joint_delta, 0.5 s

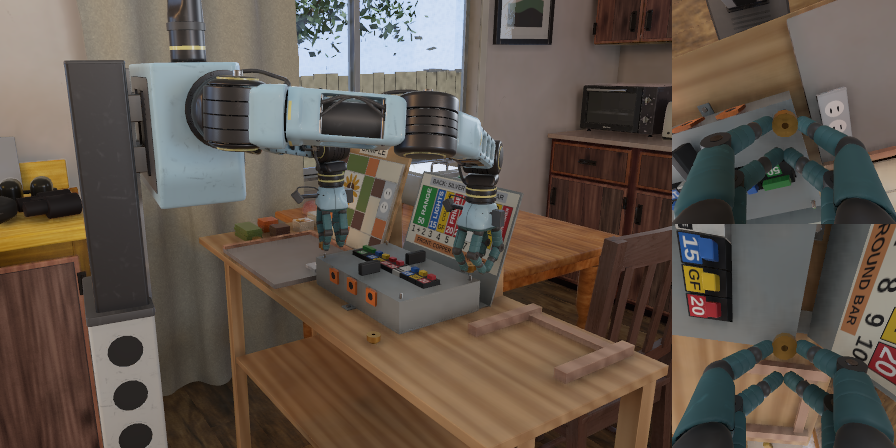R joints 86 26 -105 68 -87 73 -154, 568 -163 99, 0 0 -100, 96 27 0, 20, tips 19 -17 131, 19 19 131, -19 7 127, -19 -9 127. L joints 61 44 -80 120 -114 91 154, 372 118 99, 0 0 -100, 19 98 0, 20, tips 18 19 131, 19 -17 130, -19 -7 127, -19 7 127. Torso joints 745. Base. Camera -147 -1078 497, 39 88 -26, 91 -41 -2

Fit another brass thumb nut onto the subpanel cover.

R500504500503499499499485t500507498i500488496m500500500r500500500 L500498500501500501502485t500491498i501513495m500501499r500499499
